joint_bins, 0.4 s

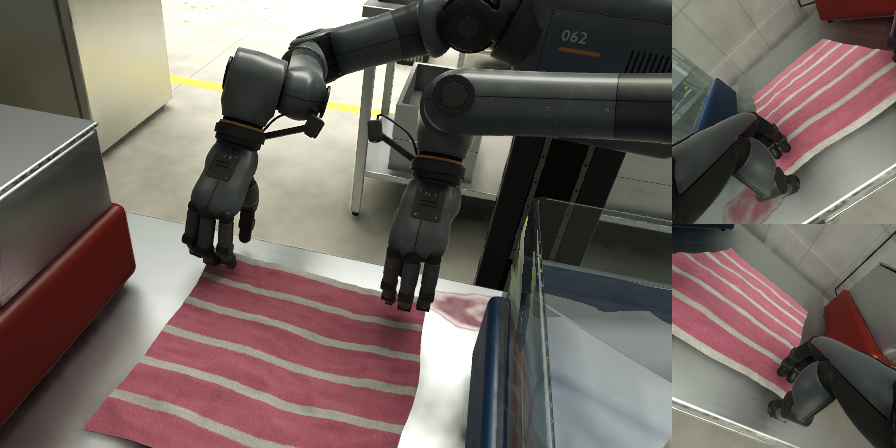R joints -8 66 11 119 56 -74 25, 500 -446 906, -8 -1 -100, 99 -6 -8, 36, tips 17 20 124, 26 72 125, 6 73 124, -15 74 121. L joints 97 8 -79 71 -117 82 -91, 491 -213 912, -7 -1 -100, -100 -6 7, 35, tips 17 -21 124, 26 -72 125, 6 -73 125, -15 -74 121. Torso joints 598. Camera 1038 -145 1386, -78 -23 -58, -32 94 6

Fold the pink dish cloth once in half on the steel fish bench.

126 126 126 127 125 131 127 95 128 128 128 128 128 128 128 128 128 128 128 128 126 126 126 126 126 125 129 94 128 128 128 128 128 128 128 128 128 128 128 128 128
